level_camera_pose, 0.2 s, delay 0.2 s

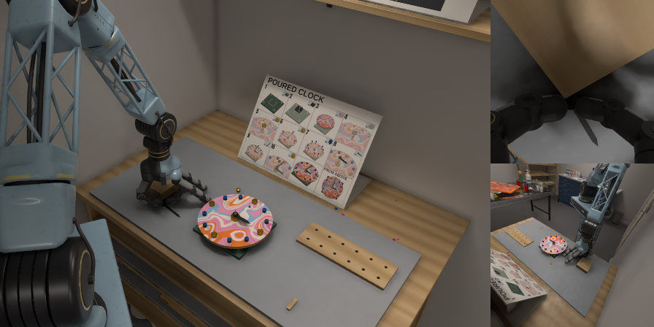R -221 898 1008, 0 100 0, 96 0 26, 7, tips 0 -17 158, 30 125 157, 0 13 161, -30 125 156. Camera 1778, 1 59 80, 100 -2 0
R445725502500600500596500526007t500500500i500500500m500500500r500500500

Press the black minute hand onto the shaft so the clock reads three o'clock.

R445724502500600500596500526000t500503498i500495505m500494497r500493506
